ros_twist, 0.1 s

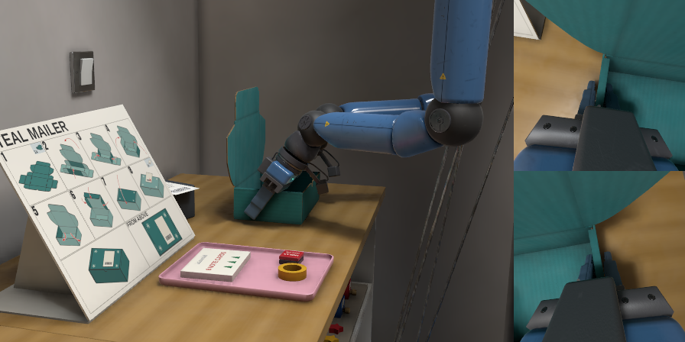R 481 -144 27, 58 -11 -81, 0 -99 13, 19. L 474 87 28, 57 11 -82, 2 -99 -11, 17. Camera 84 1412 401, 27 -94 -20, -96 -28 0

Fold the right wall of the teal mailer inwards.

right_twist: {linear: {x: 0.078, y: 0.189, z: 0.021}, angular: {x: 0.00, y: -0.01, z: -0.15}}
right_gripper: {position: 0.011}
left_twist: {linear: {x: 0.108, y: 0.191, z: 0.021}, angular: {x: 0.01, y: -0.03, z: -0.14}}
left_gripper: {position: 0.010}
